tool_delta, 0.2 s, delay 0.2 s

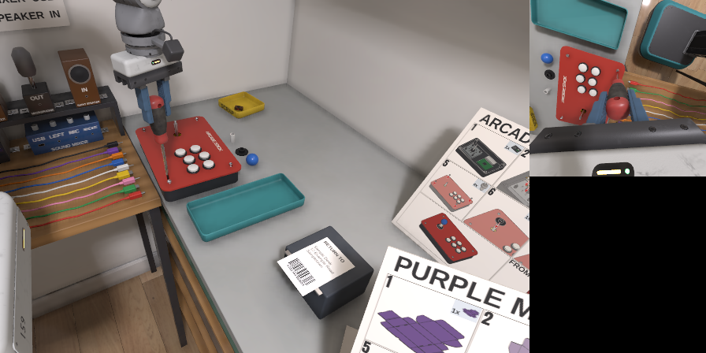R -193 324 576, 0 100 1, -63 1 -78, 31. Base. Camera 554, 4 63 77, 100 -6 0

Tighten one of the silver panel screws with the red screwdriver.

R500500506500500445491 B500500500
